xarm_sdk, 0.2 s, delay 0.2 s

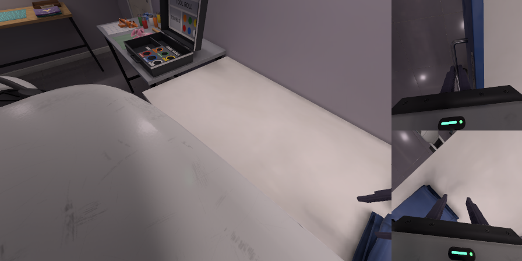R 427 -240 992, 0 0 -100, 79 61 0, 60. L 7 500 721, 0 0 -100, 99 -12 0, 12. Base. Head 45 55. Camera 121 51 1356, 40 41 -82, 71 -71 0
right.set_servo_cartesian([427.0, -239.7, 991.8, -180.0, 0.0, 127.4])
right.set_gripper_position(399)
left.set_servo_cartesian([7.2, 500.5, 721.4, 180.0, -0.1, 82.9])
left.set_gripper_position(78)
base.move(0.0, 0.0, 0.0)
head.move(45.0, 55.0)

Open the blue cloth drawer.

right.set_servo_cartesian([426.8, -239.6, 992.0, -180.0, 0.0, 127.4])
left.set_servo_cartesian([-7.4, 504.7, 722.4, 180.7, 0.0, 82.9])
left.set_gripper_position(53)
